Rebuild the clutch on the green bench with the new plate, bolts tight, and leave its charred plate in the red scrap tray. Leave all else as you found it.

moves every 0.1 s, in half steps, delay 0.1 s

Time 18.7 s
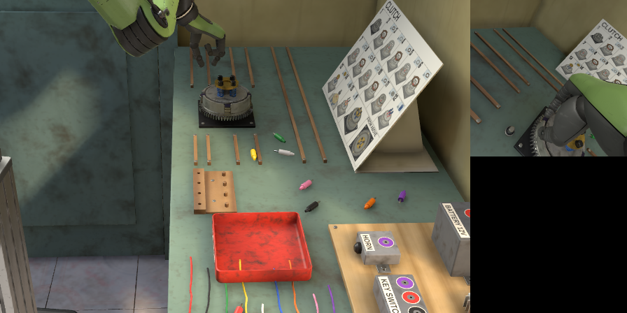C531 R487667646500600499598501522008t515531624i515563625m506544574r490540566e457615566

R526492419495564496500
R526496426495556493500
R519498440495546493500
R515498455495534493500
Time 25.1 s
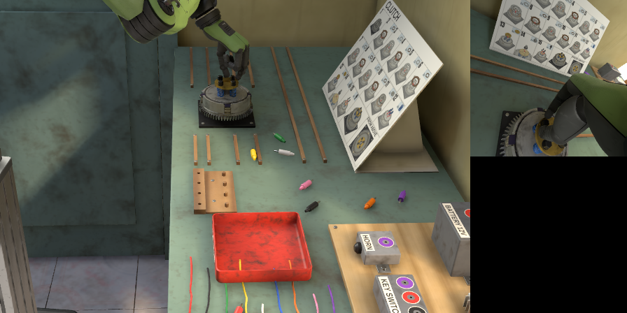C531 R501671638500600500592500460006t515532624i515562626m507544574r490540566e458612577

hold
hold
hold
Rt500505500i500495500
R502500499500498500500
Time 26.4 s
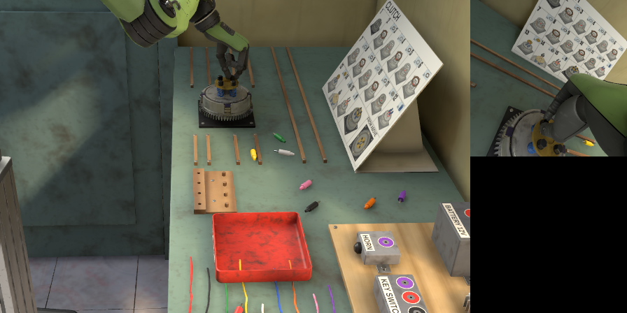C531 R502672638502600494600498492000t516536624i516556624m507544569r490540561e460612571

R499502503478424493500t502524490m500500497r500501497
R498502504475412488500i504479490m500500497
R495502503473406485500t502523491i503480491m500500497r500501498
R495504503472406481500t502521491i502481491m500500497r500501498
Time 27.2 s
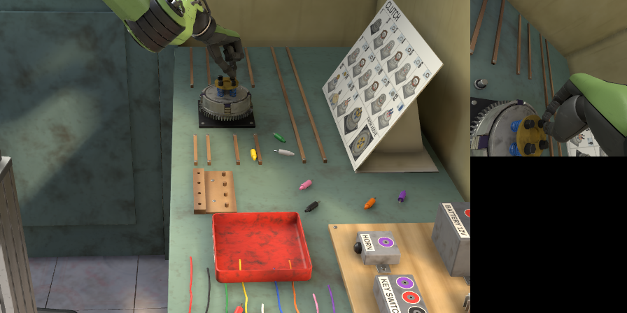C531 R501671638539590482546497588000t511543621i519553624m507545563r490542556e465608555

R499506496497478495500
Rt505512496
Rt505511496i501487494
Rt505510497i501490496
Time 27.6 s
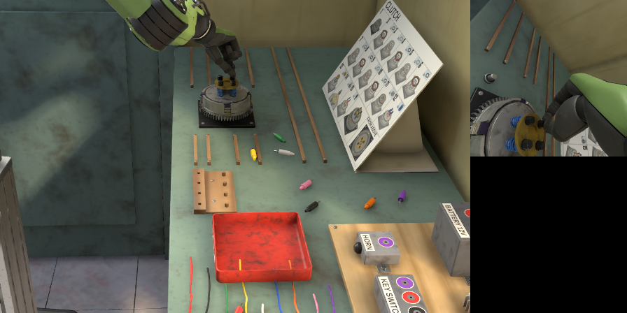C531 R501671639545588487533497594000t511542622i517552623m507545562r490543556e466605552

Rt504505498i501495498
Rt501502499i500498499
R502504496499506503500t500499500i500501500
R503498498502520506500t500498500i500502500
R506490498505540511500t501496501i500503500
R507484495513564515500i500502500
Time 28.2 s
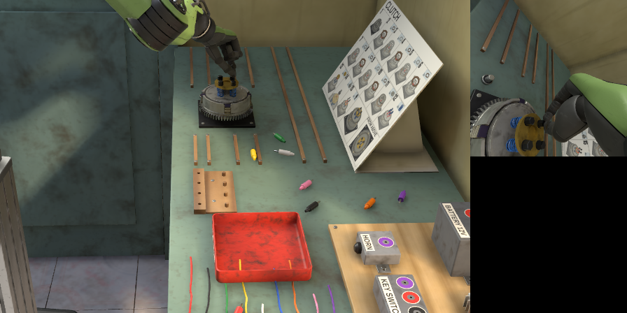C531 R501670638540590483546497589000t511541622i517555624m507545562r490543556e466606553

R506482491520580518500
R507486483521590517500t501495501i499502501m500499505r500498504
R508494477522592514500t502494501i499504501m500499504r500497506
R506496474521592510500t503494501i499504501m499499508r500498508
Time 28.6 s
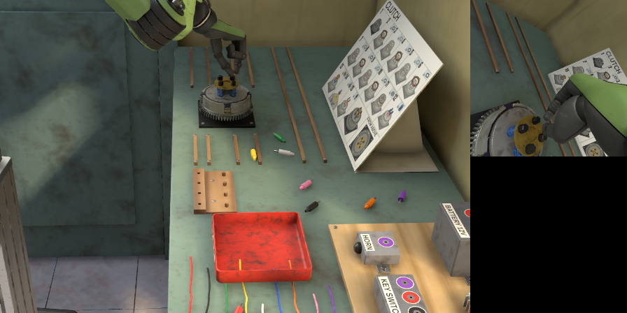C531 R502668635519596479585495553000t512537623i516558624m507544565r490541558e465608558

R506498474518592505500t502496501m499500505
R506502477518592502500i500502501m500500503r500500504
R505510482520588498500t501499501m500500502
R502514489519572496500m500500502
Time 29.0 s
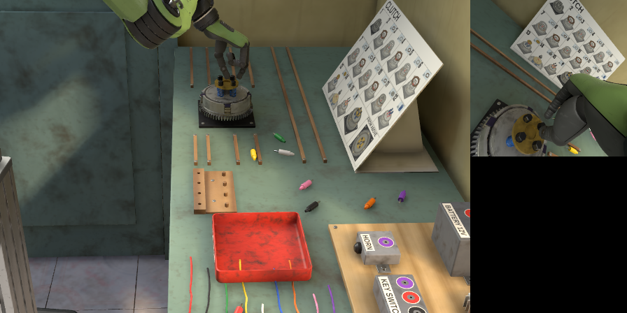C531 R502669631503599486599495490006t514532624i516562626m506544570r490540565e462611566

R500516493515554497500m500500502
R499510496508530497500m500500502
Rm500500502
hold
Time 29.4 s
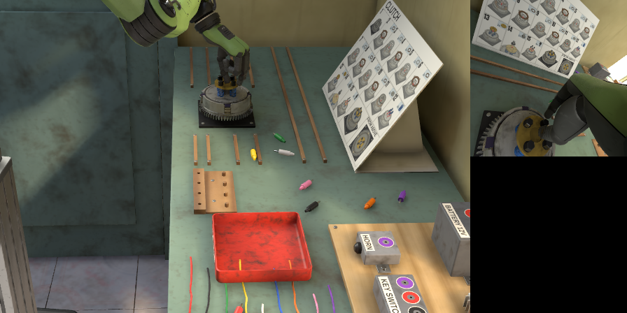C531 R502671630502600494590496457006t515532625i516562626m506544573r490540566e459612572

hold
hold
R500500500t500505500i500495500
Rt500506498i500494498
Rt502518494i503482493m500500498r500501498
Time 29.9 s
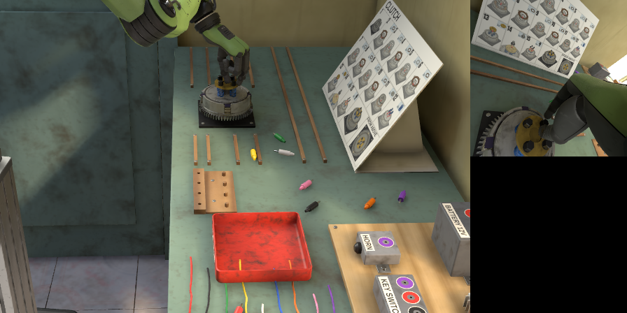C531 R502671630502600494591495458003t515534625i516560626m506544574r490540566e459612572

R500500500500496500500t501505499i501495499m499500500r500501500
R501500502497486502500t501514496i502487496m500500498r500500498
R501500502492472503500t503525489i504476489m500500497r500500497
R501500502486452505500t503530486i505472485
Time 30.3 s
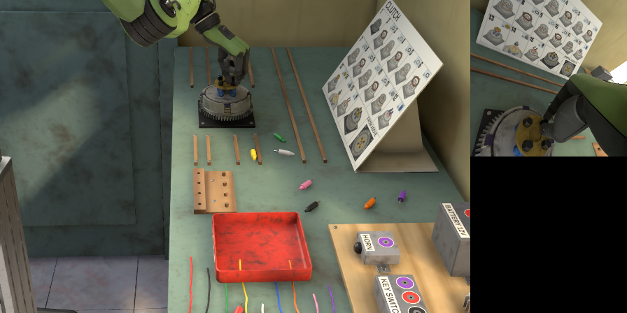C531 R502671630502600492593496464000t515536624i516556625m506544572r490540564e460612572

R501500504482438505500t503525489i505476488m500500497r500500497
R501500504481428504500t501522491i504478490m500500497r500500497
R498502504480424499500t500520492i503481492m500500497
R497502502479412495500t500518493i503483493m500500497r500501497
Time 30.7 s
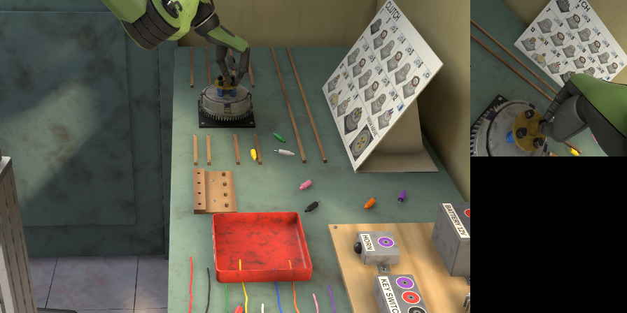C531 R502671630507598480599496516000t517536624i516556625m506544568r490541560e462610563

R495502503477400492500t500516494i503485494m500500497r500501497
R494504502479400488500t499515495i502486495m500500497
R494504499485412486500t499514495i502487495m500500497r500501498
R494504499492432488500t499513495i502488495
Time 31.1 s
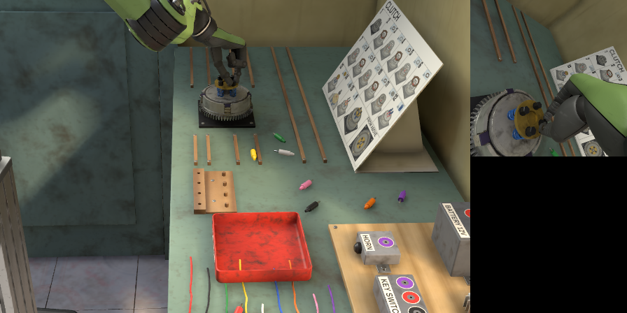C531 R502671630527594477572496569000t516536624i516556625m506544565r490542557e466607554

R496504498494452492500t499513496m500501498r500501499
R499504498497474495500t499512496i502488496
Rt500515495i502486495
Rt501517494i503484494
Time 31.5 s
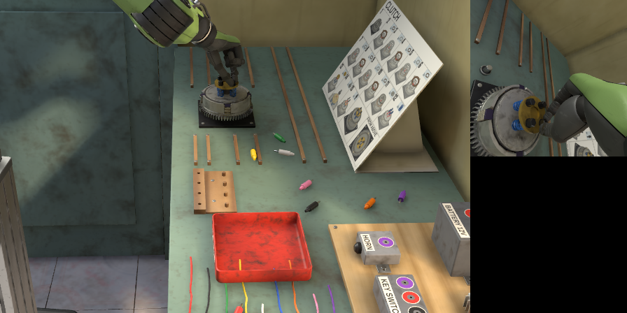C531 R502671630538591483548496588000t515536624i516556625m506545563r490543556e469602548

Rt501516495
Rt501511496i502489496
Rt500504499i500496499
R502502499500500500500t500499500i499500500
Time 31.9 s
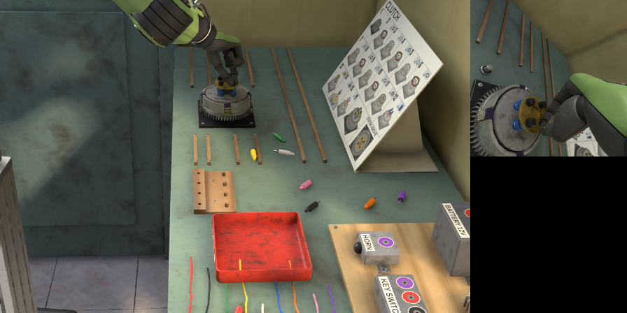C531 R502671630538591484548496588000t515536624i516557625m506545563r490543556e469602547

R502502499499492498500t501500500
R502504499498480497500t500501500
R501504497498464494500
R499504496496454491500
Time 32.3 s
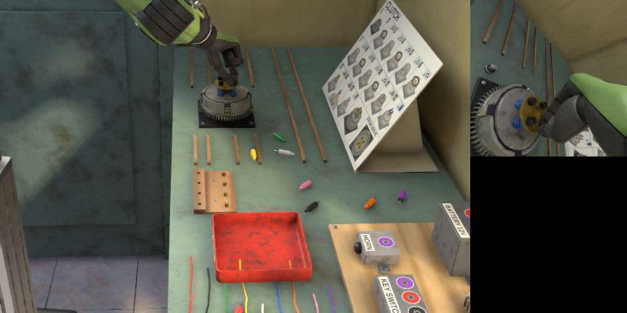C531 R502672631541590487539496592002t515534624i516558626m506545563r490543556e470601546

R499502496495448489500t500502499
R498502497496444488500t500503499i500498499
R498504497499440488500
R497502495500440490500
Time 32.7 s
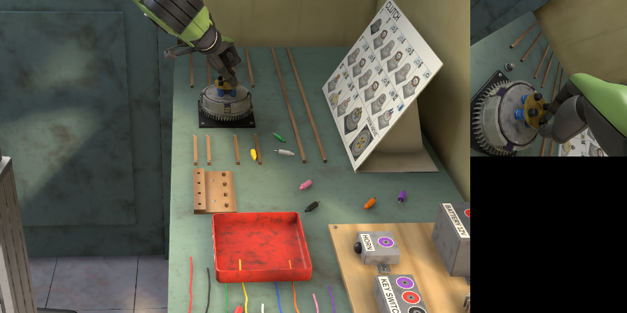C531 R502672630551586502501497600003t515534624i516558625m506545563r490543556e474594542

R498502494502450492500t500504499i500498500
R498502494503464493500t500505499
R498502497501482497500i500497499
R499502498500494500500
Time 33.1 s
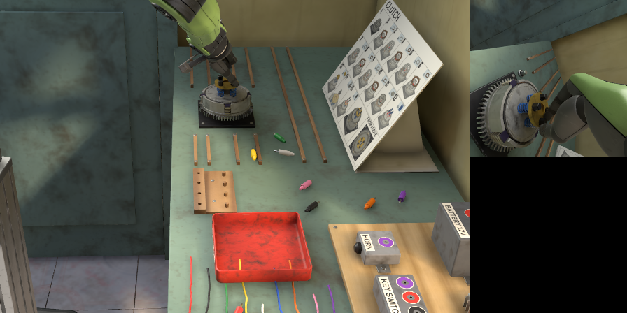C531 R502672630553583520469497595002t515535624i516558626m506545562r490543556e477588540

hold
hold
R499500498t500501499i500501499
R497498499498506501500t500500499
R498492504496524505500i500501499
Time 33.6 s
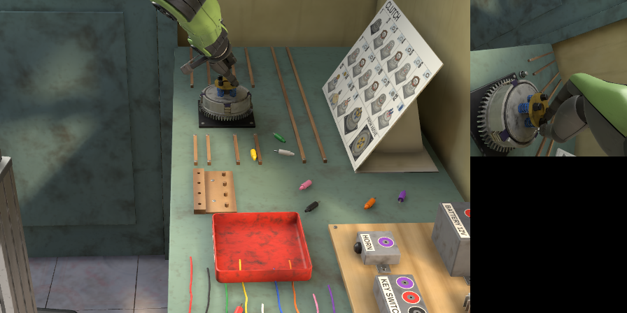C531 R502672630552583521467497594002t515535624i516558625m506545563r490543556e478587540

R499484506497544509500t501499499i500501500
R497480509500572514500
R495482513505594518500t500499500i499502501m500500502r500499502
R491488518509604520500t500498501m500499505r500499505
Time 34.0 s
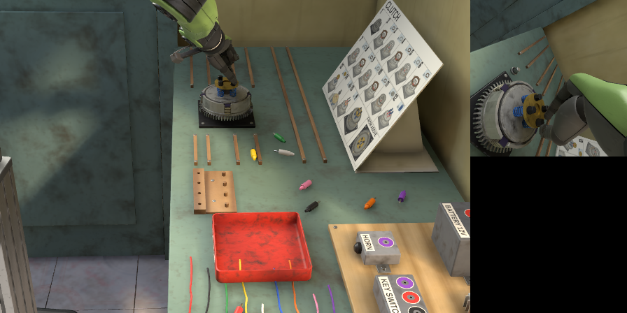C531 R501669630550587500506496600004t515534623i516560625m506545563r490543556e475593543

R490492521513606523500i500502500m500497506r500498507
R489494522518606526500i500501500m500500505r500498506
R488496521527606528500m500500504r500499505
R487496516533604523500m500501504
